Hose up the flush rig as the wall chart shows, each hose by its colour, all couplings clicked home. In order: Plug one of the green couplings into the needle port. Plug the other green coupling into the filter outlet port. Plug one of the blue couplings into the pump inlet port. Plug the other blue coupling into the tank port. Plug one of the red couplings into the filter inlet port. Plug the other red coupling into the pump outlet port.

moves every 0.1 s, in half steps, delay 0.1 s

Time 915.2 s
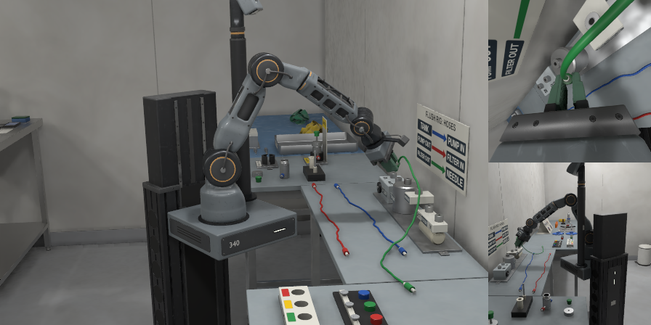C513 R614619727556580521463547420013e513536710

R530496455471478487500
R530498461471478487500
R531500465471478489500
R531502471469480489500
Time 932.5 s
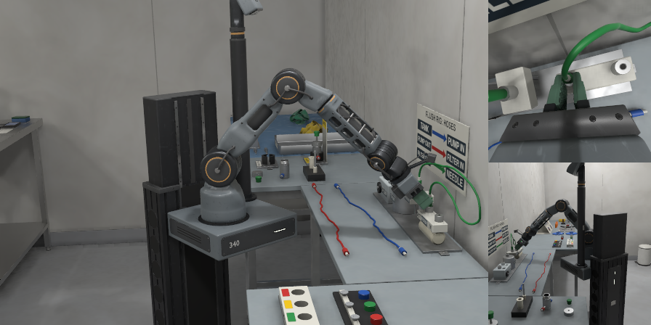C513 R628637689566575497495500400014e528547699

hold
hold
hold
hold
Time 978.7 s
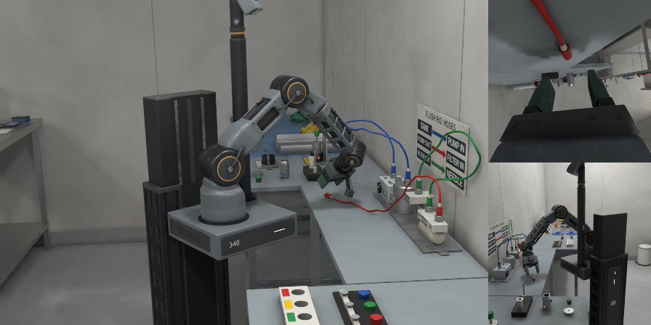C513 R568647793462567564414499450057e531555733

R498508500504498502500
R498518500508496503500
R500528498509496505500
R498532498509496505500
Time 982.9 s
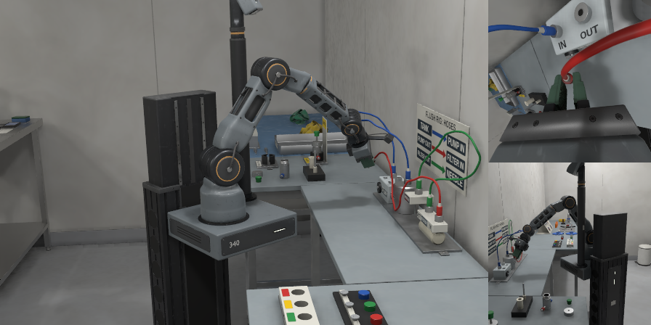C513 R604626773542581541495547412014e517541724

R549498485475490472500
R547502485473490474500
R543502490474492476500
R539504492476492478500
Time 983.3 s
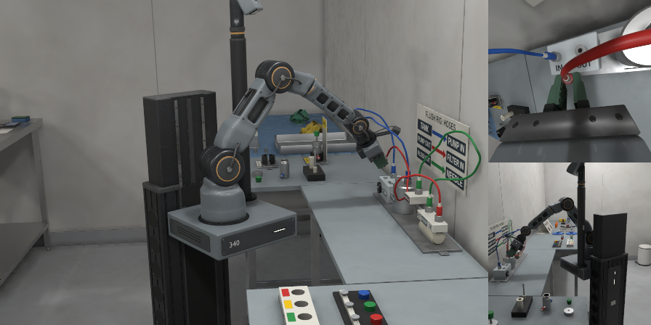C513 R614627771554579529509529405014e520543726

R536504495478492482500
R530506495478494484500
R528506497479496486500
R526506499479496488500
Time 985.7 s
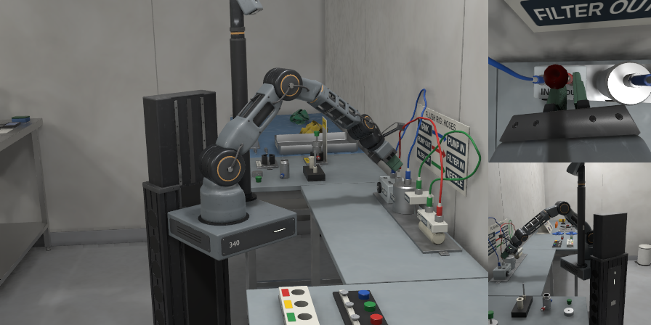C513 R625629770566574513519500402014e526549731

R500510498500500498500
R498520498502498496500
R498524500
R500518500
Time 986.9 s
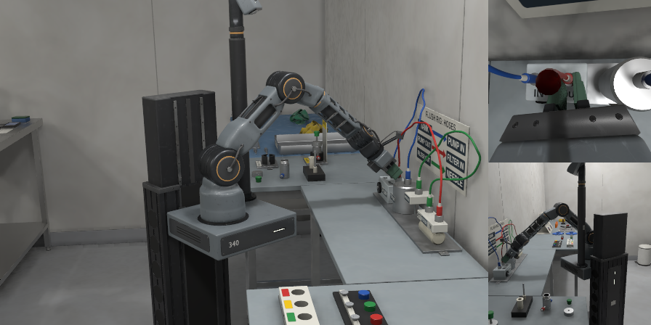C513 R625637769567573514519500402014e529552732

R498550500
R498546498
R498532500499500506500
R498516500498500504500
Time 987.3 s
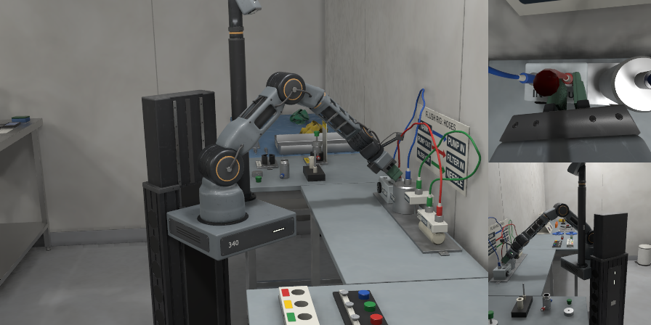C513 R625637769567573514520500402014e529552732

R500506500500500502500
R500498500500500500500
R500496500
hold
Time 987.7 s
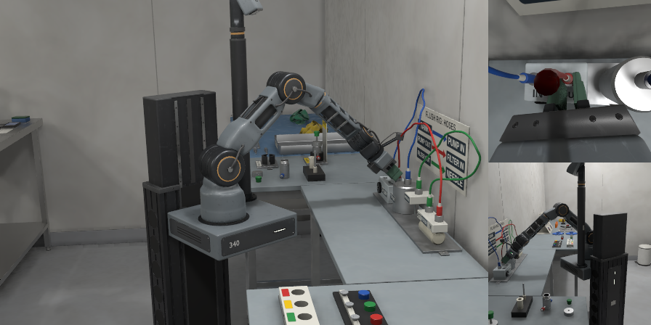C513 R625637769567573513520500402014e528552732

hold
R500496500500500498522
hold
hold
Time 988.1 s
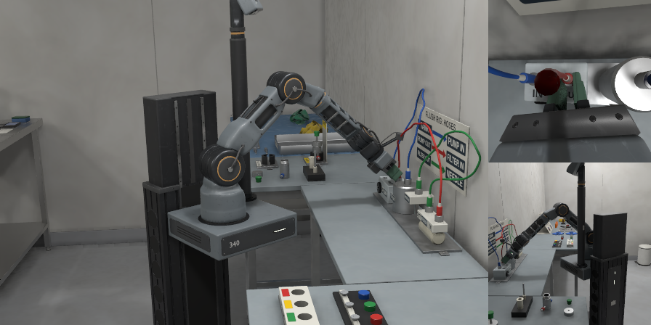C513 R625637769568572513520500402014e528552732

hold
hold
hold
hold
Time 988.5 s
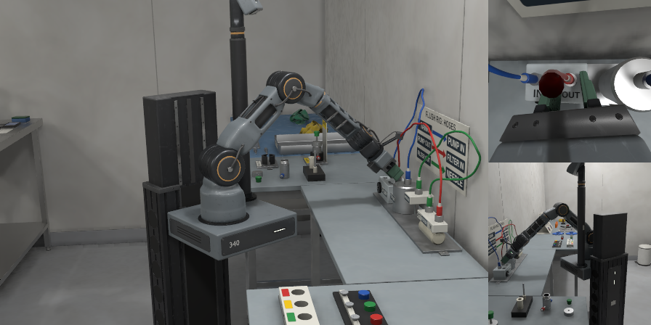C513 R625637769568572513520500402036e528552732

hold
R486500497
R465496493500500502500
R441486488500500504505
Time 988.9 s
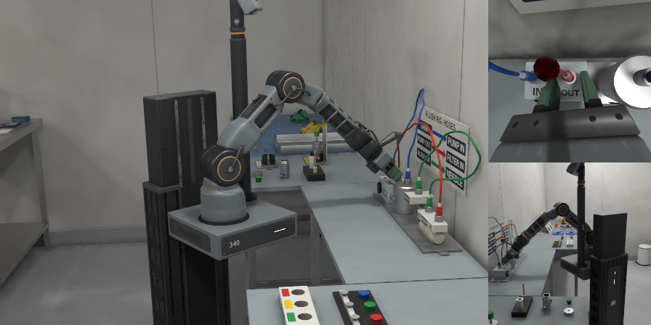C513 R621636769568572513519500402036e526550731

R420476482499500506500
R410464481499500508534
R412452480499500510500
R420442482497500510534
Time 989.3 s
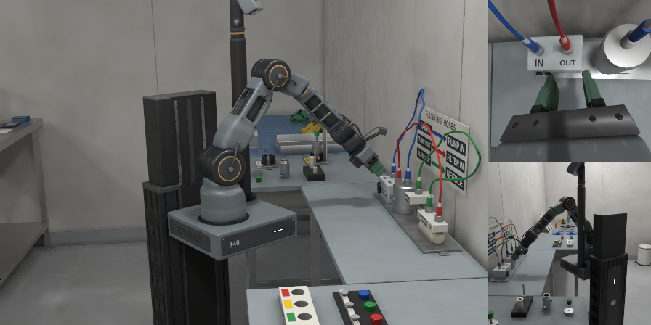C513 R604629765564576513520501402050e513539726

R432436484497500508500
R447440489
R463452492
R478470496500500502500
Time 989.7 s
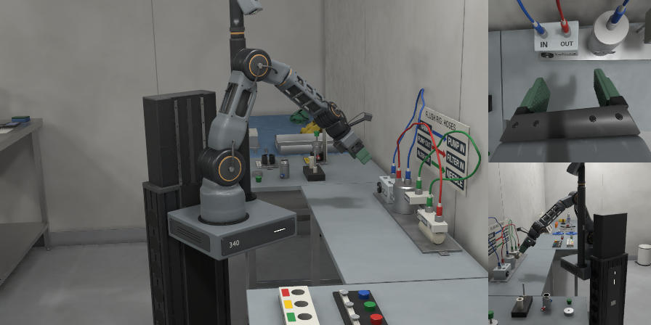C513 R592616763561578512520500402075e500532720

R492486499
hold
hold
hold
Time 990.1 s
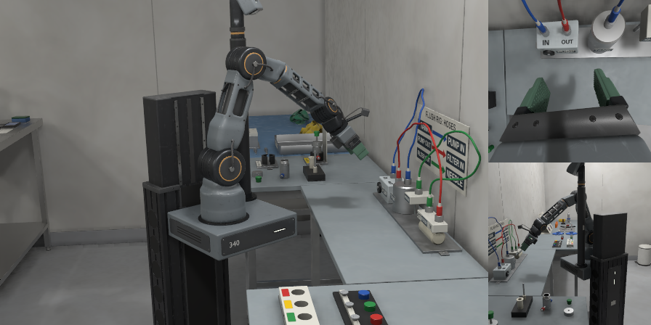C513 R591614763561579512520500402075e498531719

hold
hold
hold
hold
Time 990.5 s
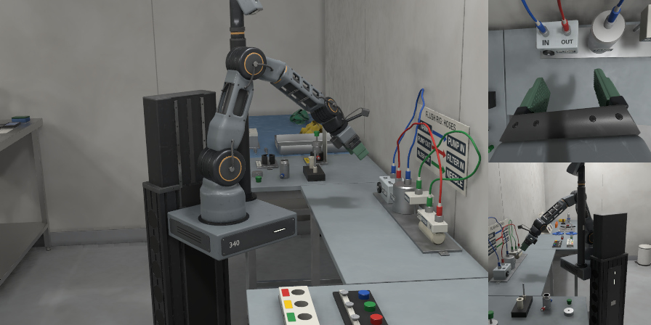C513 R591614763561579512520500402075e498531719

hold
hold
hold
hold
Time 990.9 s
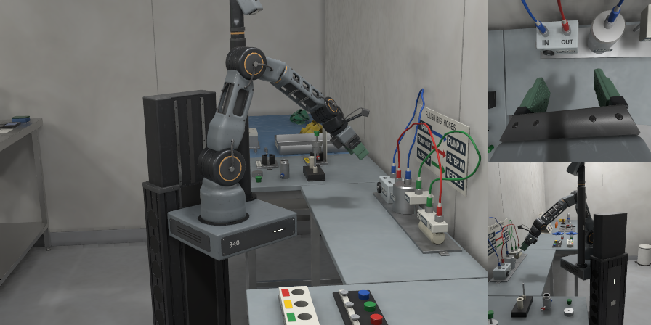C513 R591615763561579512520500402075e498531719

done
